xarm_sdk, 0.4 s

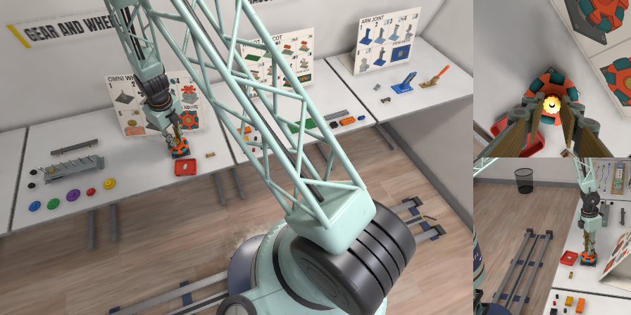R 679 272 90, 1 1 -100, 58 -81 0, 28. Camera 43 188 919, 48 -16 -87, -32 -95 0
arm.set_servo_cartesian([679.4, 272.4, 90.1, -179.9, -0.8, 35.7])
arm.set_gripper_position(136)

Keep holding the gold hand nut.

arm.set_servo_cartesian([679.8, 272.6, 90.1, -180.0, -0.2, 49.4])
arm.set_gripper_position(187)
